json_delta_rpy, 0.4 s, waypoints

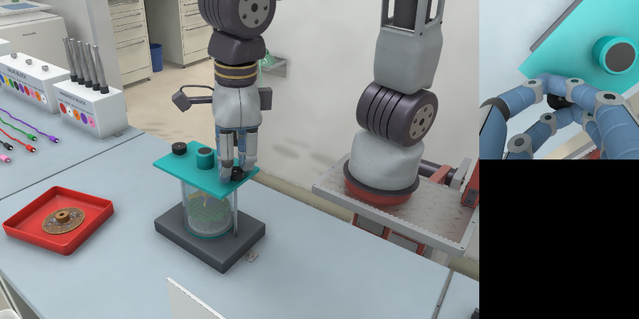R 704 -116 182, 1 -1 -100, -65 -76 0, 0, tips 19 -12 148, 18 -5 142, -18 15 149, -18 8 142. Base. Camera 1080 207 511, -65 -54 -53, -64 77 0

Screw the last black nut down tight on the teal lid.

{"arm": {"position": {"x": -0.9, "y": 0.0, "z": -2.7}, "rotation": {"roll": 0.4, "pitch": 0.3, "yaw": -49.6}, "thumb": {"thumb_x": -0.9, "thumb_y": 29.1, "thumb_z": -15.5}, "index": {"index_x": 0.0, "index_y": -20.9, "index_z": -15.6}, "middle": {"middle_x": 0.0, "middle_y": -41.7, "middle_z": -23.6}, "ring": {"ring_x": 0.0, "ring_y": 17.0, "ring_z": -13.9}}, "base": {"forward": 0.1, "left": -0.2, "turn_left": 0.0}}
